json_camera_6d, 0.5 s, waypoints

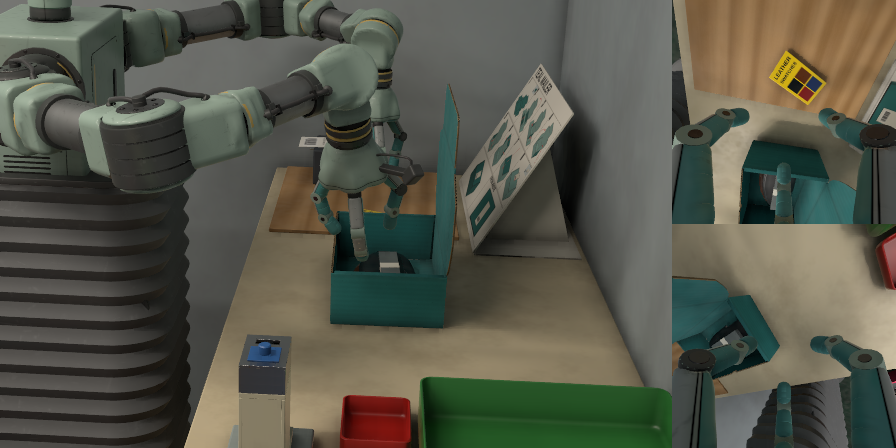R 35 11 1506, 12 81 58, -87 36 -33, 69, tips 0 -43 147, 37 21 147, -37 21 147. L 64 -103 2001, -3 94 33, 77 -19 60, 88, tips 0 52 147, 45 -26 147, -45 -26 146. Base. Camera 707, 3 -94 -34
{"right": {"position": [0.035, 0.011, 1.506], "rotation": [0.478, 0.463, -0.747, -0.871, 0.361, -0.333], "gripper": 0.069, "thumb": [0.000, -0.043, 0.147], "index": [0.037, 0.021, 0.147], "middle": [-0.037, 0.021, 0.147]}, "left": {"position": [0.064, -0.103, 2.001], "rotation": [-0.633, -0.276, 0.724, 0.774, -0.189, 0.604], "gripper": 0.088, "thumb": [0.000, 0.052, 0.147], "index": [0.045, -0.026, 0.147], "middle": [-0.045, -0.026, 0.146]}, "base": [0.000, 0.000, 0.000]}

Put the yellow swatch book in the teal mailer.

{"right": {"position": [0.035, 0.011, 1.506], "rotation": [0.471, 0.462, -0.752, -0.874, 0.359, -0.327], "gripper": 0.070, "thumb": [0.000, -0.043, 0.147], "index": [0.037, 0.021, 0.147], "middle": [-0.037, 0.022, 0.147]}, "left": {"position": [0.076, -0.085, 2.046], "rotation": [-0.881, -0.183, 0.436, 0.472, -0.279, 0.836], "gripper": 0.100, "thumb": [0.000, 0.058, 0.147], "index": [0.050, -0.029, 0.147], "middle": [-0.050, -0.029, 0.147]}, "base": [0.000, 0.000, 0.000]}
